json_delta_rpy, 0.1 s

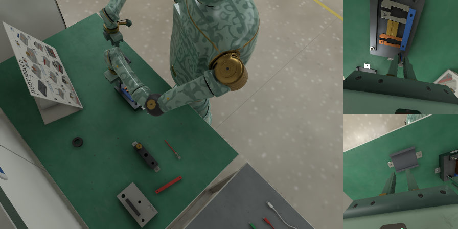R 369 -276 113, -1 -1 -100, -28 96 0, 28. L 409 -75 70, 0 0 -100, 93 38 0, 15. Base. Camera 495 605 1162, -23 -36 -90, -93 35 10

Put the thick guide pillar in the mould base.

{"left": {"position": {"x": 0.1, "y": 0.0, "z": -0.5}, "rotation": {"roll": 0.1, "pitch": 0.2, "yaw": 0.0}, "grip": 0.33}}
